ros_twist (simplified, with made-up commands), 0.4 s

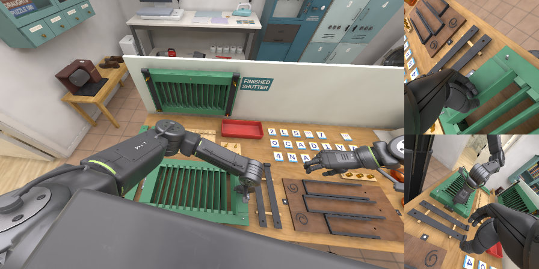R 369 -338 232, 0 0 -100, 4 100 0, 40, tips 13 13 104, 20 66 105, 5 66 105, -8 34 56, -18 33 50. L 297 -107 58, -5 49 -87, -14 86 50, 7, tips 12 -28 104, 19 -48 105, 5 -49 105, -8 -36 47, -18 -35 43. Base. Camera 123 13 690, 56 13 -82, 22 -98 0

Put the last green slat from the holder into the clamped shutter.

right_twist: {linear: {x: -0.001, y: 0.001, z: 0.001}, angular: {x: 0.00, y: 0.00, z: 0.00}}
right_gripper: {position: 0.040}
right_thumb: {thumb_x: 0.000, thumb_y: 0.000, thumb_z: 0.000}
right_index: {index_x: 0.000, index_y: 0.000, index_z: 0.000}
right_middle: {middle_x: 0.000, middle_y: 0.000, middle_z: 0.000}
right_ring: {ring_x: 0.000, ring_y: 0.000, ring_z: 0.000}
right_little: {little_x: 0.000, little_y: 0.000, little_z: 0.000}
left_twist: {linear: {x: -0.001, y: 0.001, z: 0.000}, angular: {x: 0.00, y: 0.00, z: 0.00}}
left_gripper: {position: 0.057}
left_thumb: {thumb_x: 0.000, thumb_y: 0.046, thumb_z: 0.000}
left_index: {index_x: 0.000, index_y: -0.078, index_z: -0.005}
left_middle: {middle_x: 0.000, middle_y: -0.072, middle_z: -0.004}
left_ring: {ring_x: 0.000, ring_y: 0.004, ring_z: 0.014}
left_little: {little_x: -0.001, little_y: 0.004, little_z: 0.007}
cmd_vel: {linear: {x: 0.000, y: 0.000}, angular: {z: 0.000}}
